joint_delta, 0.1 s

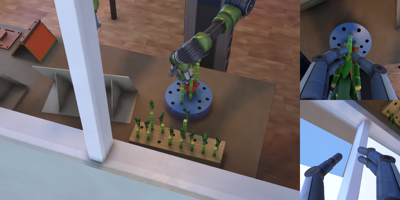R joints 0 20 115 -27 -72 -123, 694 -250 549, 64 11 -76, -53 79 -32, 34, tips 0 -26 146, 12 25 147, -12 25 147. L joints -15 10 83 38 -100 97, 467 55 220, -13 7 -99, -27 -96 -4, 6, tips 0 11 146, 12 -13 146, -12 -11 147. Torso joints 840. Base. Camera 1700 464 1602, -59 -27 -76, -39 92 -2

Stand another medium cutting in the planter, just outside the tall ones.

R500500500500500500501t500500500i500500500m500500500 L501500458497537468496t500498499i500502499m500502499 B500500500
